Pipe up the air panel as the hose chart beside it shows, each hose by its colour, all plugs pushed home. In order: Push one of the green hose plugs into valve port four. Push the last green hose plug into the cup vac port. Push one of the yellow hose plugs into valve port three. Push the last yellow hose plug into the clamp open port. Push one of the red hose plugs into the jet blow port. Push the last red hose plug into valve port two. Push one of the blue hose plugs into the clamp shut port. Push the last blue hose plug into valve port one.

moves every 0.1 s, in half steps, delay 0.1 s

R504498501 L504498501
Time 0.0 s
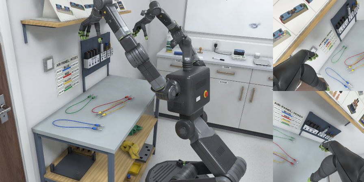C523 R509577666500600500424500564096t515488623i521606624m504606625r487607622l472604602e581573688 L444565574500600500576500436096t515512623i521394624m504394625r487393622l472396602e505575534

Lm500502500
Li498500500m500519499r500511501l500502501
Li496500500m500544485r500542494l502524507
Li495500500m501556462r502564467l506554496
Lm502542456r503552448l507562468
Li498500500m502518468r502525456l504538454
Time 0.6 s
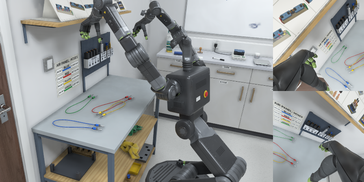C523 R509577666500600500424500564096t515488623i521606624m504606625r487607622l472604602e581573688 L444565574500600500576500436073t515512623i516395624m505452592r489457592l477449598e505575534

Ll502512462
Lm501501494r500500495l500500484
Li500501500m500500495r500499495l501500494
R509500515 L502512507502496499500t500494501i500506501
R515504537500498502500e522504528 L499536518508492494500t500489501i500511501
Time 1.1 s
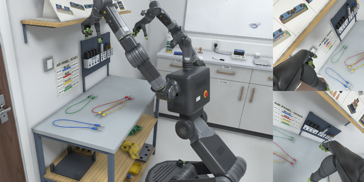C523 R509577667500600500423500564096t515488623i521606624m504606625r487607622l472604602e581573688 L444566574500600500577500436069t515511623i516397624m506456574r490460567l479461560e505575534

R524528568495486505500e542528577 L493568535516484487500t500488501i499515498
R532564591487470509500e561564625 L490596549523478483500t500489499i499514492
R535596604481456512500 L489612557525474482500t500489493i500513485
R537612606478448513500 L488620561527474482500t500487485i501511485
R534616602476444512500 L489618559529474485500t501489484i502510490
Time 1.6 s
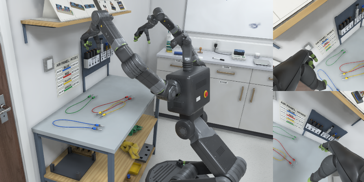C523 R515593687495599489410500543096t515488623i521606624m504606625r487607622l472604602e594590715 L441588585511598518587500450037t516491618i515421611m506456574r490460567l479461559e501588521

R533616597475444510500 L489618557531472485500t501491489i502510497
R531618595474444506500 L490620555533472486500t501489495i501505500
R530616592472446503500 L490618555532472488500t501490498i500505500
R527604581475452502500 L491604549527476490500t500499499i500503499
R519580563481462501500 L496578538520482493500t500497498i501509497m500501498r500500497l500499499
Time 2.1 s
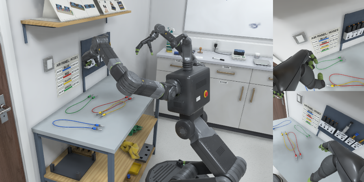C523 R521620708500594467400501500096t515488623i521606624m504606625r487607622l472604602e608621732 L438616600514589544595500470018t517476607i517431608m506456574r490460567l479461559e496607512

R515558545487472501500e490572508 L499552527516488496500t500501500i500502500m500501500r500500499l500500501
R510534525494484500500e479554503 L501530513t500498500m500500501l500500501
R505516512e484536500 L501512504504496499500i500499501r500500501l500500501
R503500503500498500500 Lt500494498i501506498m500500498r500499498l500500498
Lt500499500i500501500m500500501r500500501l501500500
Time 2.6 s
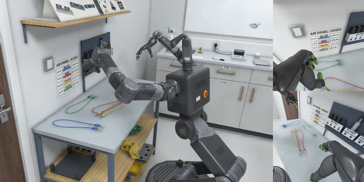C523 R523628714505592462401500487096t515488623i521606624m504606625r487607622l472604602e606631733 L437623604513585551597500476014t517475606i518435607m506456574r490460565l478461559e495613511

Lt500499501i499498501m500500501r500500501
Lt500501501l500500501
hold
R504496499 Li500499500
L504494499
hold
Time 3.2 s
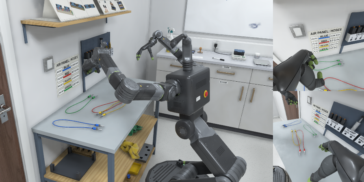C523 R523628714505592462401500487096t515488623i521606624m504606625r487607622l472604602e606631733 L437623604513585551597500476014t517474606i517433608m506456575r490460566l478461560e495613511

hold
hold
L502498500
B503495497
B509485491
B515474484
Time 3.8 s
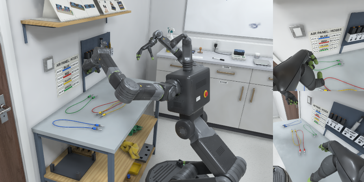C523 R524627715505592462401500487096t515488623i521606624m504606625r487607622l472604602e607631736 L437623605513585552597500476014t517474606i517432608m506456575r490460566l478461560e494612514

B521464477
B525456472
B529448468
B531444466
B532442464
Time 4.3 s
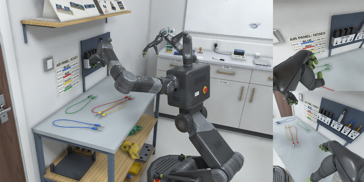C523 R540628746501592461400500497096t515488623i521606624m504606625r487607622l472604602e627631760 L444623645518585550594500467014t517474606i517432608m506456575r490460566l478461560e492612552

B533441462
B533441463
B530446466
B527451470
B523460474
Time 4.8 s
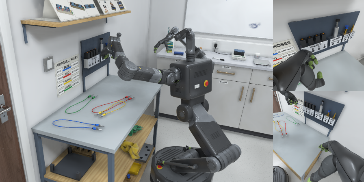C523 R566628785496592461400500510096t515488623i521606624m504606625r487607622l472604602e654631787 L458623697524585547589500455014t517474606i517432608m506456575r490460566l478461560e493613597

B518469480
B512479487
B506490494
hold
hold
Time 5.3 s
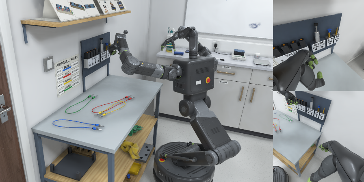C523 R579628800494592461401500515096t515488623i521606624m504606625r487607622l472604602e664631795 L466623718526585546587500450014t517474606i517432608m506456575r490460566l478461560e495613612

hold
hold
hold
hold
hold
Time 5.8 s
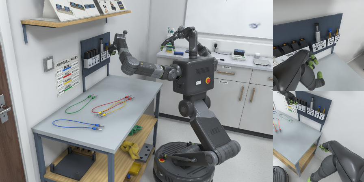C523 R578628800494592462401500515096t515488623i521606624m504606625r487607622l472604602e663631795 L465623717526585546587500450014t517474606i517432608m506456575r490460566l478461560e495612612

hold
R502498499 L483504479
L461514459
L431532431
L415550414
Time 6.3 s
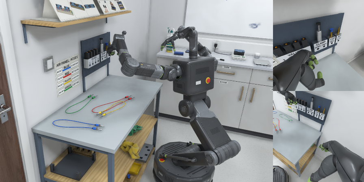C523 R579628800494592462401500515096t515488623i521606624m504606625r487607622l472604602e663631795 L461625712526585546587500450014t517474606i517432608m506456575r490460566l478461560e494621610

L406570408
L409584411500498500500
L412594416e503624511
L419600419
L423606422
